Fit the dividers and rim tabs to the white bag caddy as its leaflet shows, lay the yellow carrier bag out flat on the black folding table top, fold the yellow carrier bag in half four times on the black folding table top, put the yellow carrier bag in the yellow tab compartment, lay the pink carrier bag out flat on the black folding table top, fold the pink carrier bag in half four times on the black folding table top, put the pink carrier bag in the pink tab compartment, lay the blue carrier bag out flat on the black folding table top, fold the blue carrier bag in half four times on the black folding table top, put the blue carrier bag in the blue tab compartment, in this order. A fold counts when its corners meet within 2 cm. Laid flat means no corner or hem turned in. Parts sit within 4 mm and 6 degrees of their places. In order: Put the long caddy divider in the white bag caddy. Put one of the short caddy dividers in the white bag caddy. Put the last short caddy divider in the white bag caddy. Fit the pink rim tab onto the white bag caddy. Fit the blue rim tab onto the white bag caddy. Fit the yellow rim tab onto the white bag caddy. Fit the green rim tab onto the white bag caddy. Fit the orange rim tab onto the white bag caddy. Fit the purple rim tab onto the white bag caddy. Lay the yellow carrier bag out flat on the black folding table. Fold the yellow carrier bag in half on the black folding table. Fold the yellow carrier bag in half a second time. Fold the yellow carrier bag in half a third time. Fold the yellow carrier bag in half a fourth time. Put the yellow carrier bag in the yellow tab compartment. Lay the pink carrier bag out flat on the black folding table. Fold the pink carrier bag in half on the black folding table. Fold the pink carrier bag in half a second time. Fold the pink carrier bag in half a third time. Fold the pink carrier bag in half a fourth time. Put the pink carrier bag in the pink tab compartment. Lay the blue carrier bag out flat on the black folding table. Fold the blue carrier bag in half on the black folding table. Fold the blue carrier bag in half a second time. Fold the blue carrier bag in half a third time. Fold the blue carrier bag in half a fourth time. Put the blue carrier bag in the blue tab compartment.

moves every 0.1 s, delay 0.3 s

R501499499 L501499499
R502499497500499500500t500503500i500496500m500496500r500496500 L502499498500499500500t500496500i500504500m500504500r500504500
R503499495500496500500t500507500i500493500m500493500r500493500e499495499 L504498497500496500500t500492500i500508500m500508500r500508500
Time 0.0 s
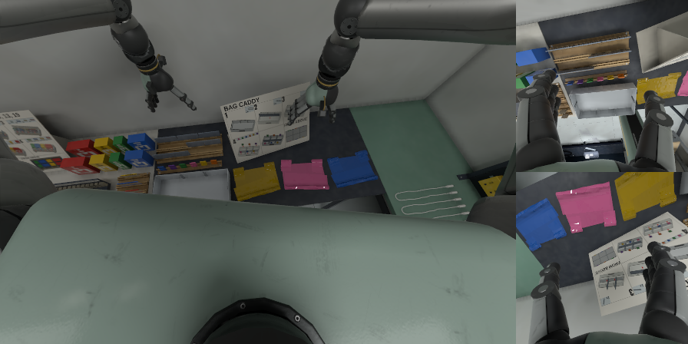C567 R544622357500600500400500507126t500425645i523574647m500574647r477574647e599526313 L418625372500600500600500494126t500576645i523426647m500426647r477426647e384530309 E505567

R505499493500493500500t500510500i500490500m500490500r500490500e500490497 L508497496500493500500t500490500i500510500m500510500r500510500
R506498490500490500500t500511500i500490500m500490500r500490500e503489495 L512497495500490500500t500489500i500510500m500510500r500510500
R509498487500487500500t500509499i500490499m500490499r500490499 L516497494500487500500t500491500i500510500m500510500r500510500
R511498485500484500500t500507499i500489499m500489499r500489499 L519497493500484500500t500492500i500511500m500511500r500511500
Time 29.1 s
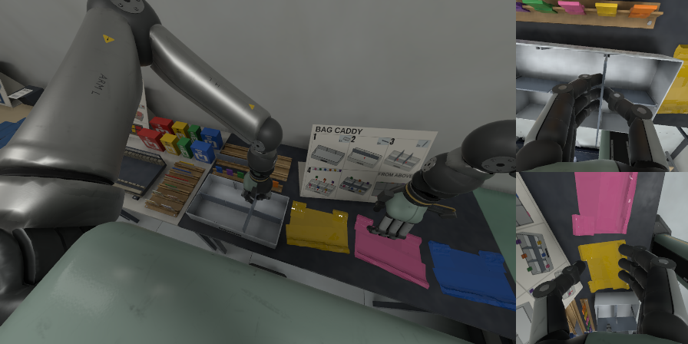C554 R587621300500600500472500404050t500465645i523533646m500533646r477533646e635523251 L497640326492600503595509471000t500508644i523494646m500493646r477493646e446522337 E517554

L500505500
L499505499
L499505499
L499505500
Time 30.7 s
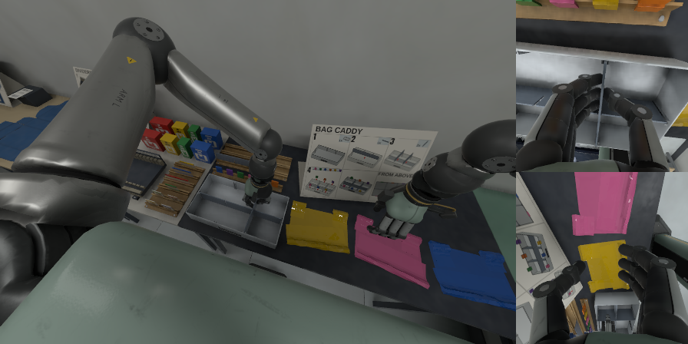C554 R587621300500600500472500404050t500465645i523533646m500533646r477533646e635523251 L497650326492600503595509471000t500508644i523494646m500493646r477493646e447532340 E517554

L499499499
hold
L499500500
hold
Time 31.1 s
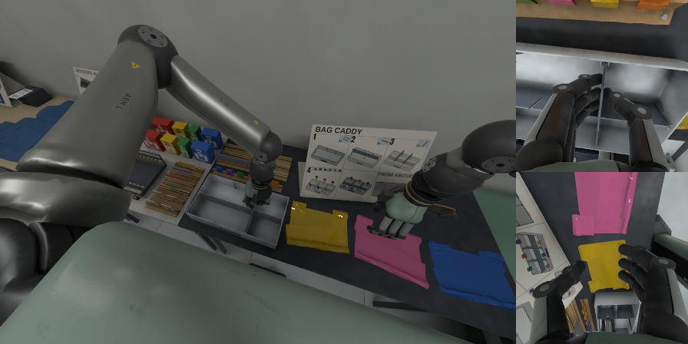C554 R587621300500600500472500404050t500465645i523533646m500533646r477533646e635523251 L497652326492600503595509471000t500508644i523494646m500493646r477493646e447534340 E517554

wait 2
Lt500479489i500514494m500512495r500512495
Lt500490496i500506498m500505498r500506498
Lt500501500i500499500m500499500r500499500
hold
Lm500499500
Lt500500499i500499500r500499500
Lt500501500i500498500m500498500r500498500
Lt500506500i500493500m500494500r500494500
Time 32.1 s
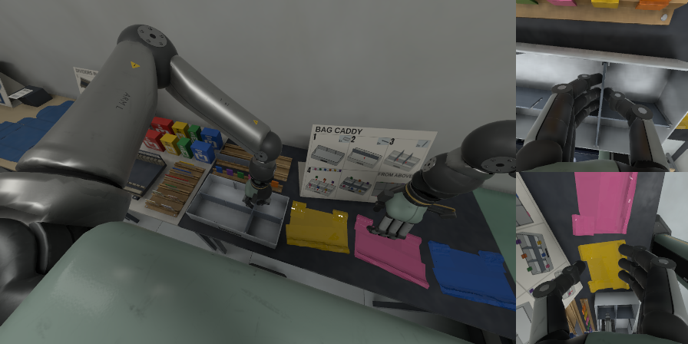C554 R587621300500600500472500404050t500465645i523533646m500533646r477533646e635523251 L497652326492600503595509471001t500510645i523492647m500492646r477491646e447534340 E517554

Lt500511500i500490500m500490500r500491500
Lt500513500i500489500m500489500r500490500
Lt500509500r500492500
hold
L499498499t500501500
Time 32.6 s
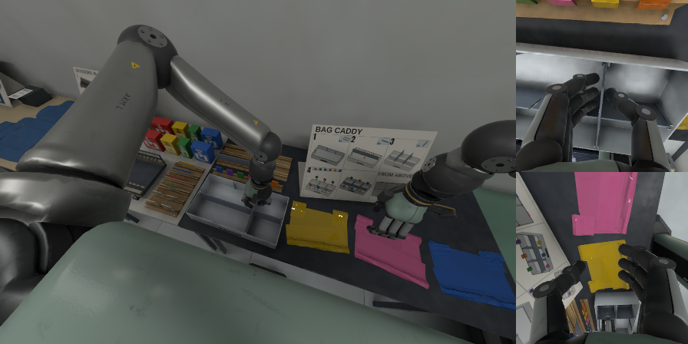C554 R587621300500600500472500404050t500465645i523533646m500533646r477533646e635523251 L497652326492600503595509471013t500516645i523485647m500485646r477485646e447534340 E517554

L499488499
L499475500
L496471505500496500500
L492475511500491500500
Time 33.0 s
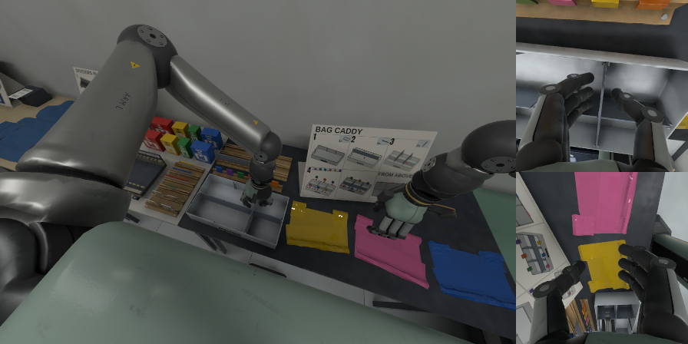C554 R587621300500600500472500404050t500465645i523533646m500533646r477533646e635523251 L497651326492600503595509471026t500523645i523479647m500479646r477479646e447534340 E517554

L488485516500487500500
L486495520500484500500
L485499523500482500500
L485500523500481500500
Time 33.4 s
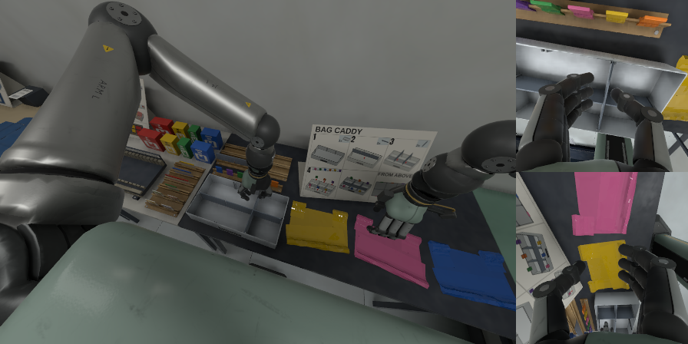C554 R587621300500600500472500404050t500465645i523533646m500533646r477533646e635523251 L495640329492600502597508479026t500523645i523479647m500479646r477479646e442526339 E517554

L485501522500481500500
L485501522500482500500e487502499
L485500522500482500500
L485500522501482500500
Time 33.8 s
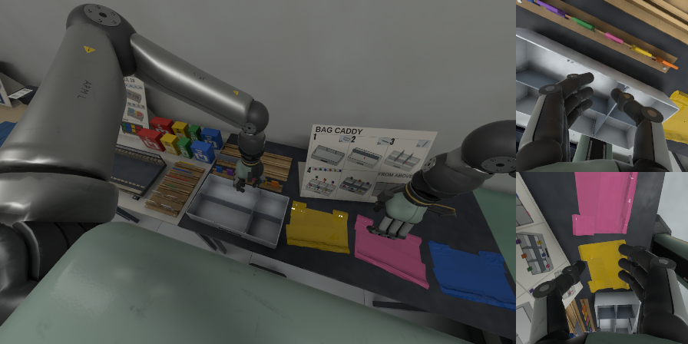C554 R587621300500600500472500404050t500465645i523533646m500533646r477533646e635523251 L489640338492600500600508503026t500523645i523479647m500479646r477479646e433527338 E517554

L485501522501482500500
L485501522500482500500
L485500523500481500500
L485500522500482500500
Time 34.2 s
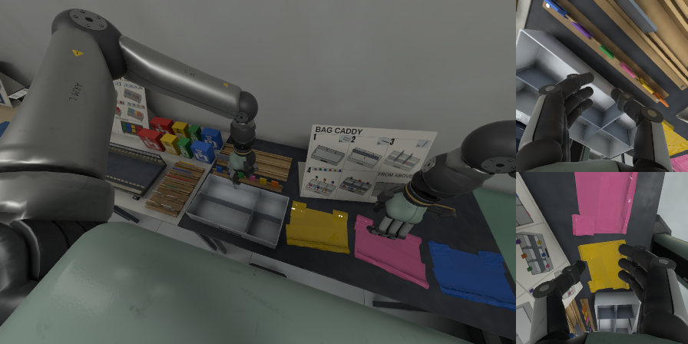C554 R587621300500600500472500404050t500465645i523533646m500533646r477533646e635523251 L483641348492600498595508531026t500523645i523479647m500479646r477479646e427528337 E517554

L485500522501482500500
L485500522501482500500
L485500522500482500500
L485501522500482500500
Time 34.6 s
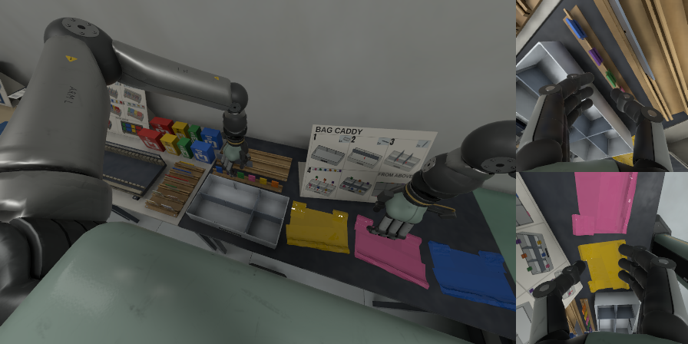C554 R587621300500600500472500404050t500465645i523533646m500533646r477533646e635523251 L476641358493600495582508556026t500523645i523479647m500479646r477479646e422531337 E517554

L486501522501482500500
L486500522501482500500
L485500522501482500500
L485500521500482500500
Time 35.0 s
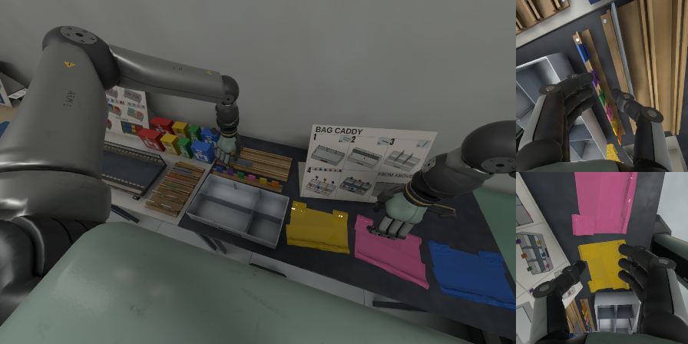C554 R587621300500600500472500404050t500465645i523533646m500533646r477533646e635523251 L470642368495600494564508577026t500523645i523479647m500479646r477479646e419533336 E517554

L487500518500485500500
L491500514501489500500
L494500508501492500500e504500501
L496499505500495500500
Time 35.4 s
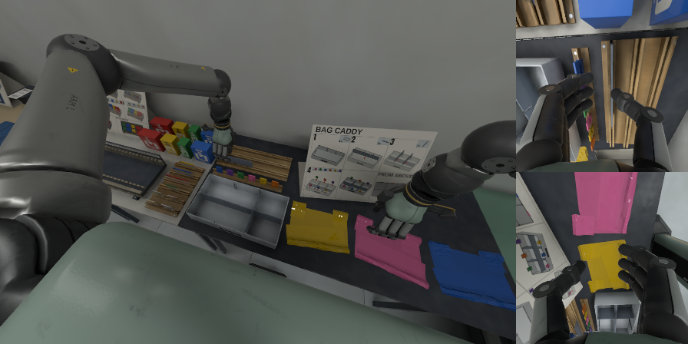C554 R587621300500600500472500404050t500465645i523533646m500533646r477533646e635523251 L462642379497600493537508592026t500523645i523479647m500479646r477479646e418536336 E517554

hold
hold
L500506499501500500500i500501500
L501512500t500496500i500504500m500504500r500504500
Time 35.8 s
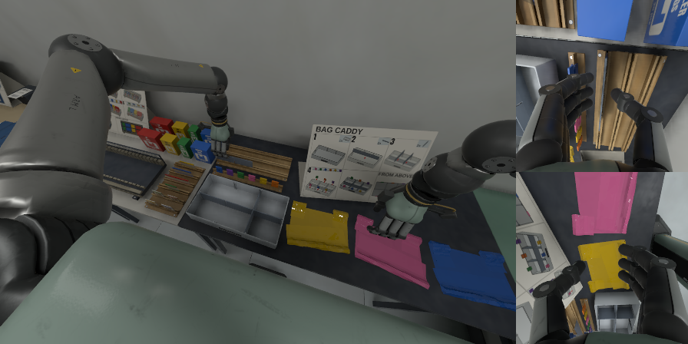C554 R587621299500600500472500404050t500465645i523533646m500533646r477533646e635523251 L460642383498600493527508596026t500523645i523479647m500479646r477479646e419536337 E517554

L501516499t500495500i500505500m500505500r500505500
L500517499i500505500
L499513499t500495500i500505500m500505500r500505500e502515502
L499509499t500495500i500505500m500505500r500505500e500515501
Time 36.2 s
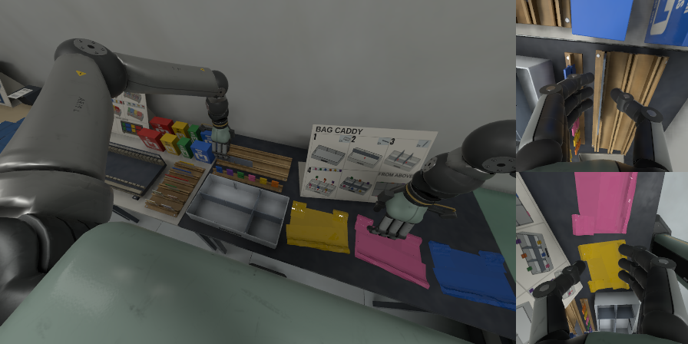C554 R587621300500600500472500404050t500465645i523533646m500533646r477533646e635523251 L460645383498600493527507596025t500522645i523480647m500479646r477479646e419538337 E517554

L499505499i500505500m500505500r500505500
Lt500495500i500505500m500505500r500505500
L500498499t500495500i500505500m500505500r500505500
Li500505500m500505500r500505500
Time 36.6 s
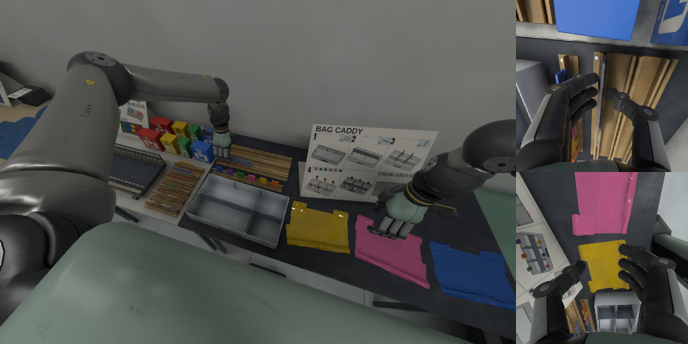C554 R587620299500600500472500404050t500465645i523533646m500533646r477533646e635522251 L460651383498600493527507596012t500516645i523487647m500486647r477486647e419542338 E517554

Lt500495500i500506500m500505500r500505500
Lt500495500m500505500r500505500
Lt500496498i500503499m500502499r500502499
Lt500487493i500507496m500506497r500506497
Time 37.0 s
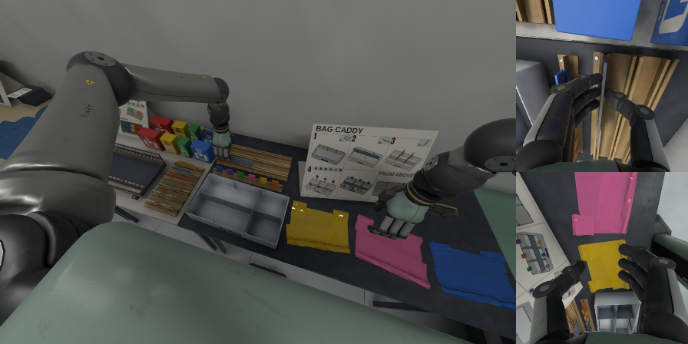C554 R587620299500600500472500404050t500465645i523533646m500533646r477533646e635522251 L460650383498600493527507596002t500511645i523492647m500492647r477492647e419543338 E517554

L500498499t500478487i500512493m500511494r500511494
L500489499t500476486i500513493m500512494r500512494
L500476499i500514493m500513494r500513494
L500463498
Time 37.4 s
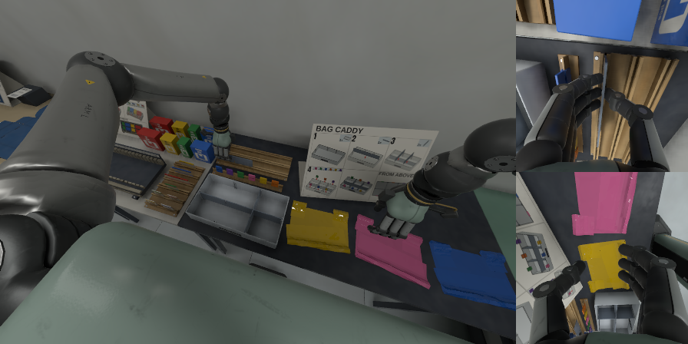C554 R587620300500600500472500404050t500465645i523533646m500533646r477533646e635522251 L460650383498600493527507596000t500510645i523493647m500493647r477493647e419543338 E517554

L500456496500501500500
L502464491500507500500
L502481485500513501500
L502491483500516501500
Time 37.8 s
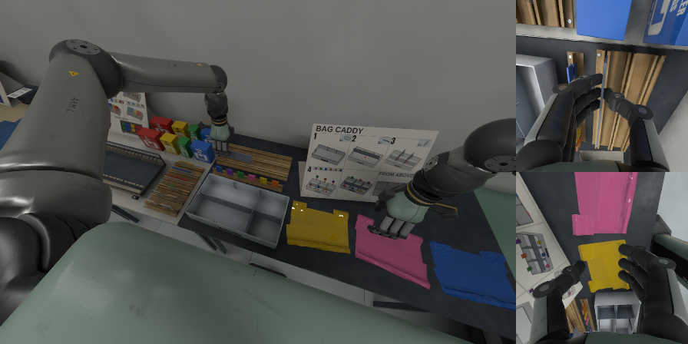C554 R587620299500600500472500404050t500465645i523533646m500533646r477533646e635522251 L460638383498600494528507596000t500509644i523494646m500494646r477494646e417538336 E517554

L503496481500518501500
L503499480500518501500
L503500479500519501500
L503499479500519501500e500493499
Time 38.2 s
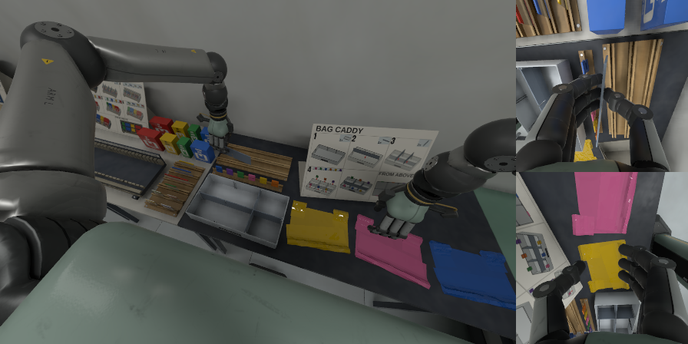C554 R587620300500600500472500404050t500465645i523533646m500533646r477533646e635522251 L462631377496600495546507589000t500509644i523494646m500494646r477494646e414531334 E517554

L503499479500518501500
L504500479500518501500
L503500479500519501500
L503499480500519501500
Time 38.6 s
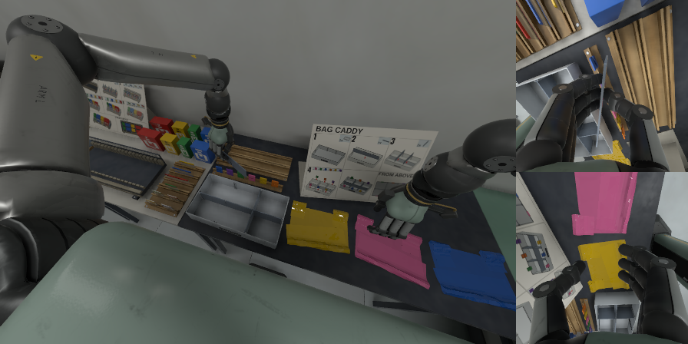C554 R587621300500600500472500404050t500465645i523533646m500533646r477533646e635523251 L463631368492600497569507572000t500509644i523494646m500494646r477494646e412530333 E517554

L503500480500518501500
L503500479500518500500
L503499478500519500500
L503499478501519501500
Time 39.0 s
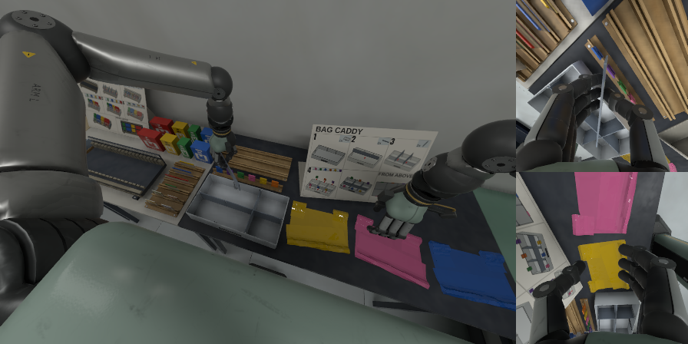C554 R587621300500600500472500404050t500465645i523533646m500533646r477533646e635523251 L465631361490600499585509552000t500509644i523494646m500494646r477494646e411528332 E517554

L503500479501518501500e504494500
L503500479500518501500
L504499479500519501500
L503500479500519501500
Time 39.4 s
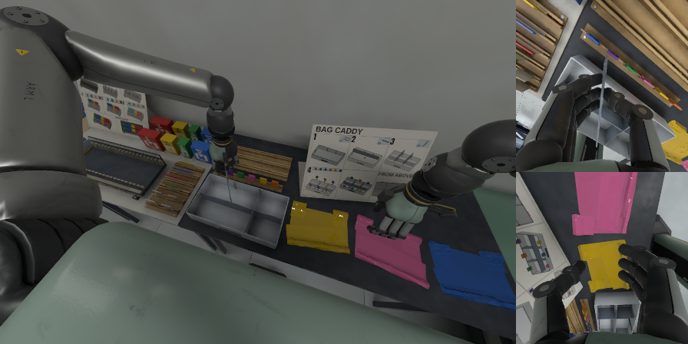C554 R587621300500600500472500404050t500465645i523533646m500533646r477533646e635523251 L467632351489599504597510523000t500509644i523494646m500494646r477494646e411527332 E517554

L502500480500519501500
L503499480500518501500
L503500481500516500500
L502503485500513500500
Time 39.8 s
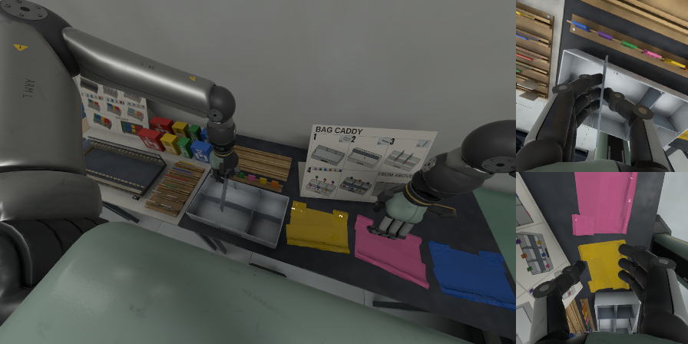C554 R587621300500600500472500404050t500465645i523533646m500533646r477533646e635523251 L468632342489599507599511494000t500509644i523494646m500494646r477494646e412525332 E517554

L501504490500509500500
L500503495
hold
L499500499500500500500
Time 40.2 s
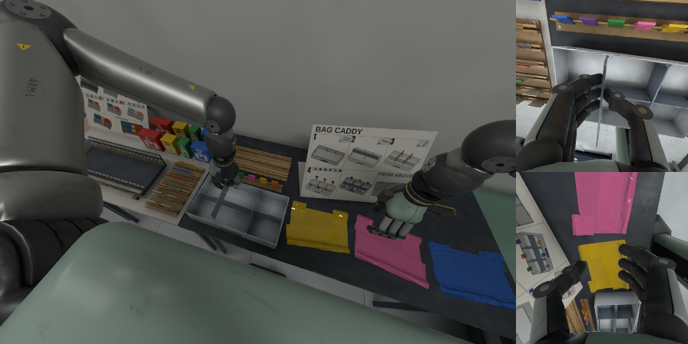C554 R587621300500600500472500404050t500465645i523533646m500533646r477533646e635523251 L470633335490599509595512472000t500509644i523494646m500494646r477494646e413525332 E517554

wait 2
L500499500501500499500
L500498501501499498500
L500498500501499498500
hold
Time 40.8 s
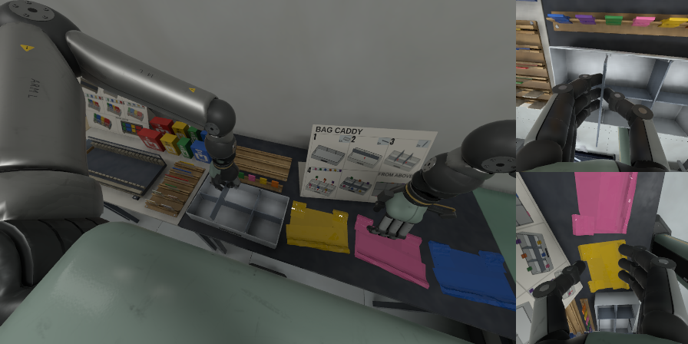C554 R587621300500600500472500404050t500465645i523533646m500533646r477533646e635523251 L470634334490599510595512470000t500509644i523494646m500494646r477494646e414525333 E517554

L499502499
L499505500
L500506500
L500505499
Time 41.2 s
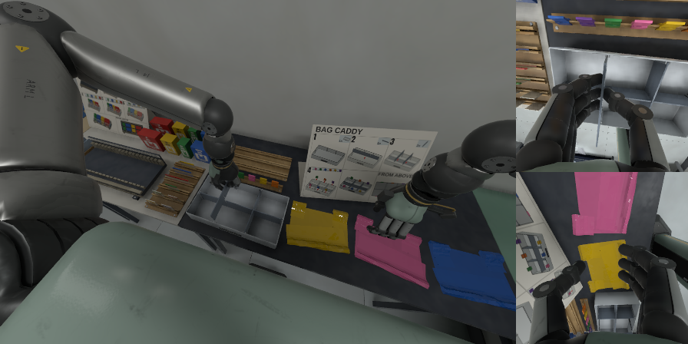C554 R587621300500600500472500404050t500465645i523533646m500533646r477533646e635523251 L470633335493599511595510471000t500509644i523494646m500494646r477494646e412525332 E517554

L499504497
L498503496
L498503497499500500500
L499504500497500501500e503501502
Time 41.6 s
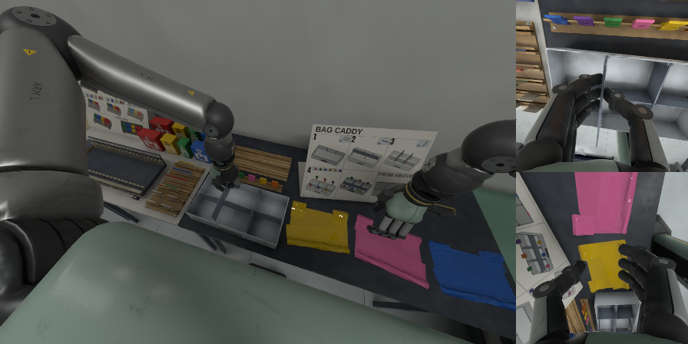C554 R587621300500600500472500404050t500465645i523533646m500533646r477533646e635523251 L470636335493599511595510471000t500509644i523494646m500494646r477494646e413527333 E517554

L500505501496500501500e505500502
L501505501497500501500
L501504501497500501500
L500504501
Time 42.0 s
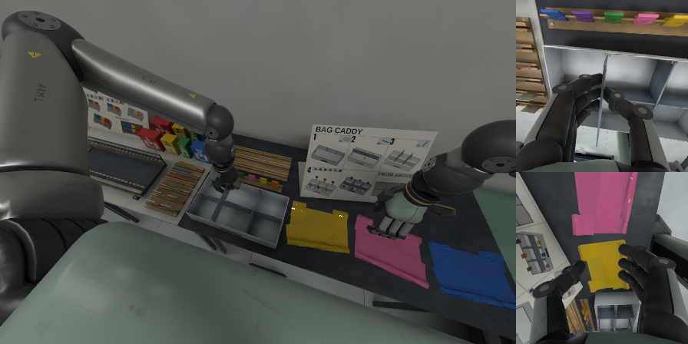C554 R587621300500600500472500404050t500465645i523533646m500533646r477533646e635523251 L469638334492599510595510471000t500509644i523494646m500494646r477494646e413528333 E517554

L499505500
L499505499
L500505499
L500505500
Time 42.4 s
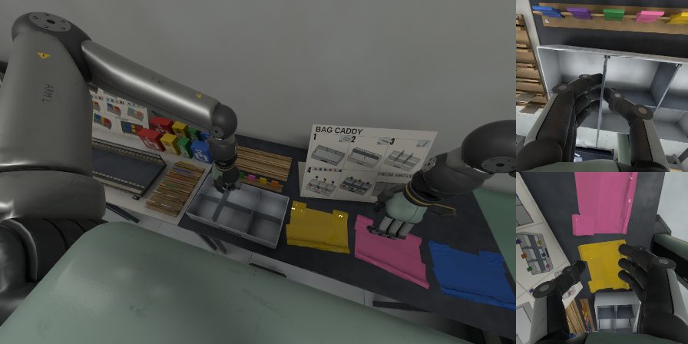C554 R587621300500600500472500404050t500465645i523533646m500533646r477533646e635523251 L470640335491599504595510471000t500509644i523494646m500494646r477494646e415529334 E517554

L500505500
L499505499
L499505499
L499505499
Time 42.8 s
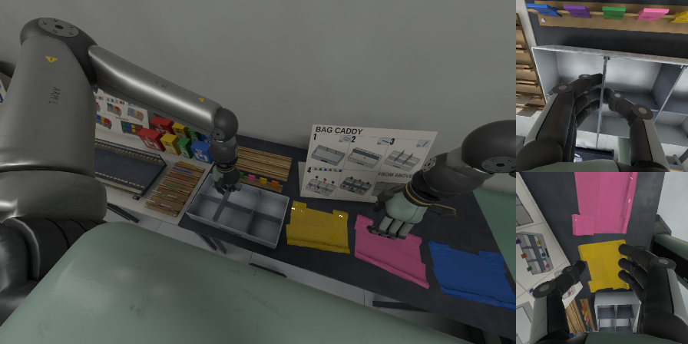C554 R587621300500600500472500404050t500465645i523533646m500533646r477533646e635523251 L470643335491599504595510471000t500509644i523494646m500494646r477494646e415531335 E517554

L500505499
L500504500i500513494m500513494r500514493
L500505500e500508502
L499505499e499508501
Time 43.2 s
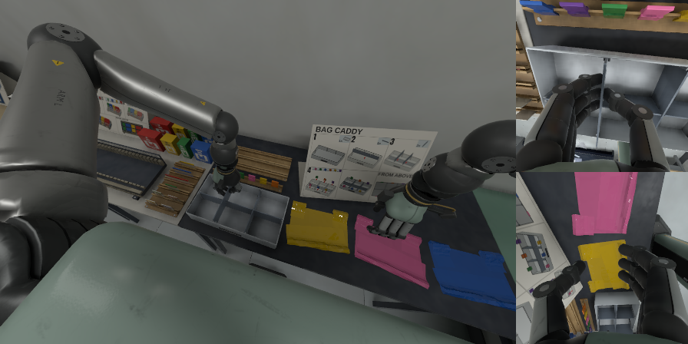C554 R587621300500600500472500404050t500465645i523533646m500533646r477533646e635523251 L470645335491599504595510471000t500509644i523494646m500494646r477494646e416532335 E517554

L499505499e500508501
L500505499e499509501
L500505499e499509501
L499505499e500507501
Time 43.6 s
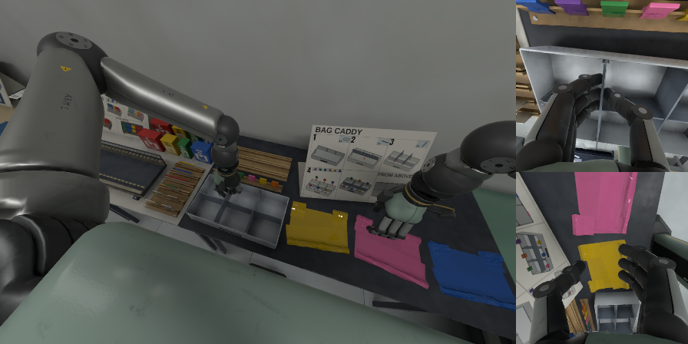C554 R587621300500600500472500404050t500465645i523533646m500533646r477533646e635523251 L470648335491599505595510471000t500509644i523494646m500494646r477494646e416535336 E517554

L499504499e501505501
L500505499
L500504500
hold
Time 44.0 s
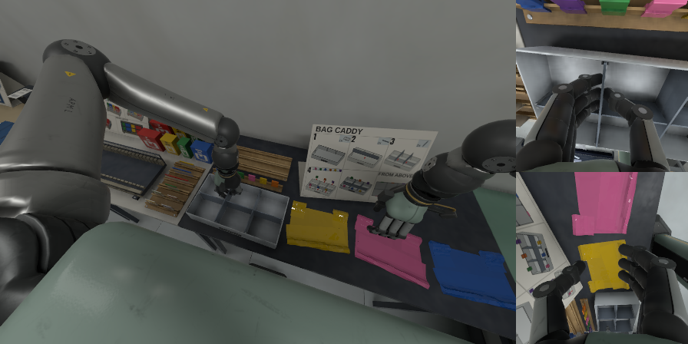C554 R587621300500600500472500404050t500465645i523533646m500533646r477533646e635523251 L470650335491599505595510471000t500509644i523494646m500494646r477494646e415538336 E517554

hold
hold
Lt500487494i500508497m500507497r500508497
Lt500499500i500501500m500501500r500501500
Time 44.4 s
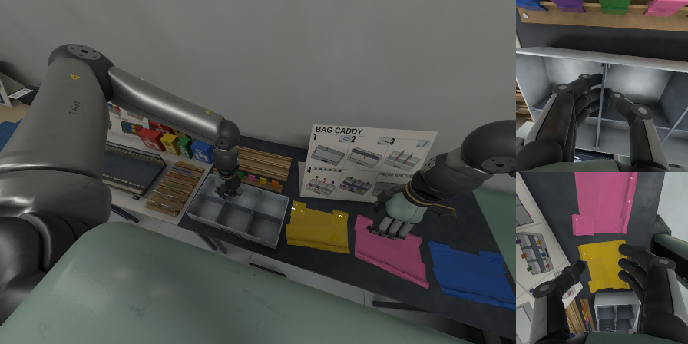C554 R587621300500600500472500404050t500465645i523533646m500533646r477533646e635523251 L470652335491599504595510471000t500509644i523493647m500493646r477493646e416540336 E517554

Lt500501500i500499500m500499500r500499500
hold
Lt500500499i500499499m500499499r500499499
Lt500501499
Lt500504500i500496500m500496500r500496500
Lt500510500i500491500m500491500r500491500
Lt500512500i500489500m500489500r500489500
Lt500508500m500491500
hold
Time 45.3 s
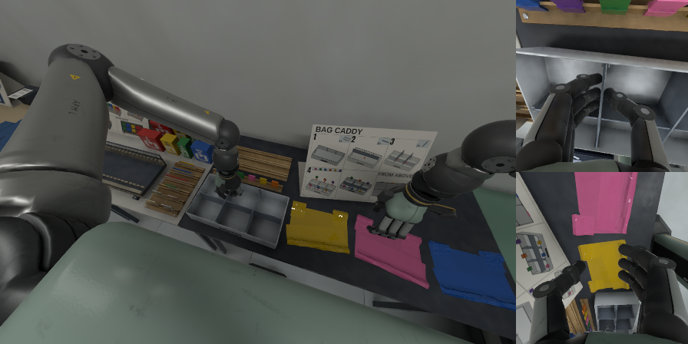C554 R587621300500600500472500404050t500465645i523533646m500533646r477533646e635523251 L470652335491599505595510471005t500513644i523490646m500490646r477490646e416539336 E517554

Lt500501501r500498501
L499493499
L500479499
L502471501500498500500
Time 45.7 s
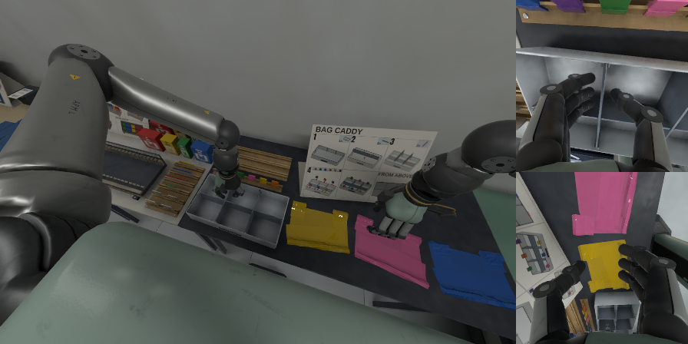C554 R587621300500600500472500404050t500465645i523533646m500533646r477533646e635523251 L470652335491599505595510471024t500522644i523481646m500480646r477481646e416539336 E517554

L505475504499493501500
L506484506499487501500
L507492507500484501500
L507497508500482501500
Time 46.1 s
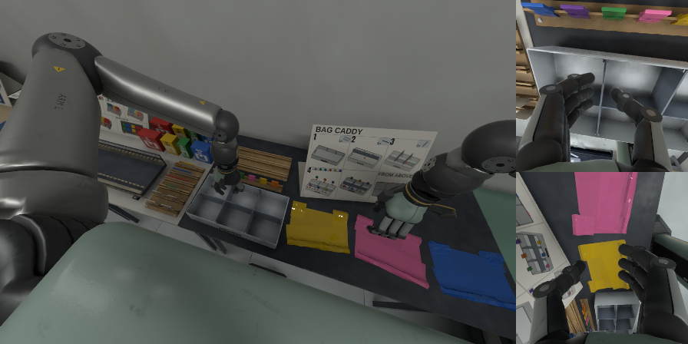C554 R587621300500600500472500404050t500465645i523533646m500533646r477533646e635523251 L471643336491599504596510473024t500522645i523480646m500480646r477480647e414535335 E517554

L507500508499482501500
L507501507499482501500
L508501507500482500500e511502503
L508501508500482500500
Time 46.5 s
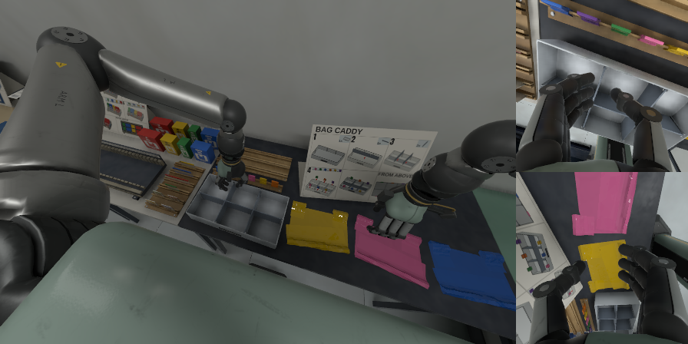C554 R587621300500600500472500404050t500465645i523533646m500533646r477533646e635523251 L474640339489599501599511498024t500522645i523480646m500480646r477480647e417533336 E517554

L508501509500482501500
L508502508499481501500
L508501508500482501500
L508501508500482501500
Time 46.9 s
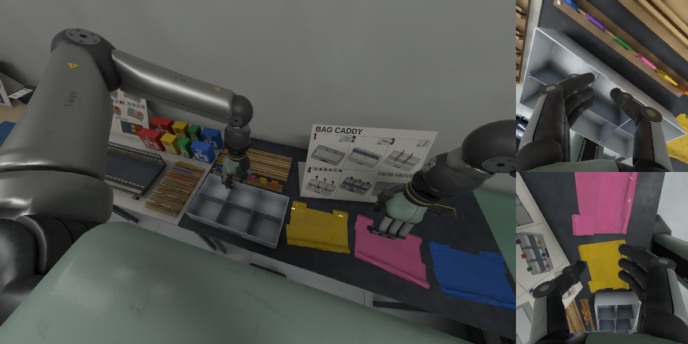C554 R587621300500600500472500404050t500465645i523533646m500533646r477533646e635523251 L477641343488599497597512522024t500522645i523480646m500480646r477480647e421534337 E517554

L508502508500482500500e512498502
L508502508499482500500e513495502
L508501508500482501500e512499502
L507501508500482501500e509504502
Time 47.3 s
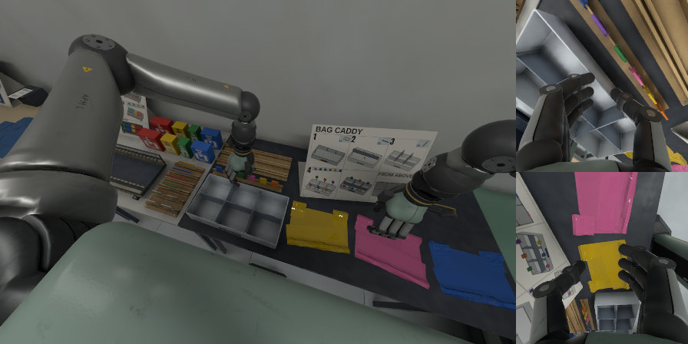C554 R587621300500600500472500404050t500465645i523533646m500533646r477533646e635523251 L481642347488599492585514551024t500522645i523480646m500480646r477480647e425537339 E517554

L507501508499481501500
L507501509500481500500
L508502508500482500500
L508501508500482501500
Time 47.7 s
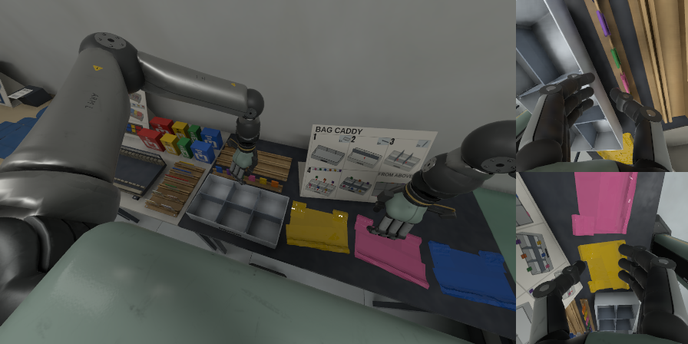C554 R587621300500600500472500404050t500465645i523533646m500533646r477533646e635523251 L485643351490599488567516572024t500522645i523480646m500480646r477480647e429536339 E517554

L508501508500483501500
L507501506500485500500
L504501504499488500500
L502500504500491500500
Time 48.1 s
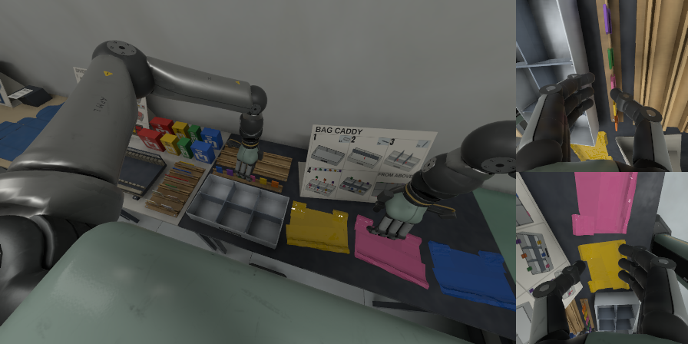C554 R587621300500600500472500404050t500465645i523533646m500533646r477533646e635523251 L489644355492599485544517588024t500522645i523480646m500480646r477480647e432539340 E517554

L501500502500494500500
L501500500500497500500
hold
hold
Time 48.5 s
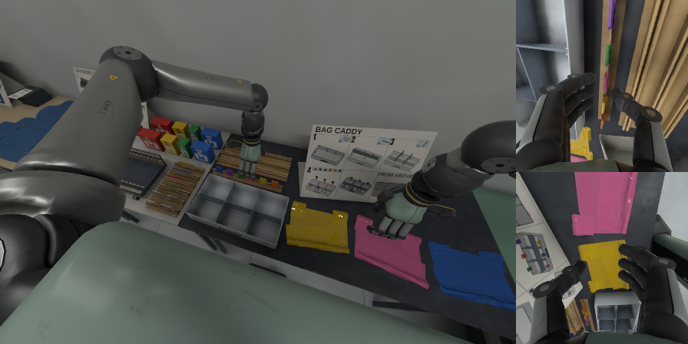C554 R587621299500600500472500404050t500465645i523533646m500533646r477533646e635523251 L491644357495598483529517594024t500522645i523480646m500480646r477480647e433542341 E517554

hold
L499505499t500496500i500503501m500502501r500504500
L500511499t500494500i500504501m500504501r500506500
L500515499i500505500m500504500
L500515500t500494500i500506500m500506500r500506500
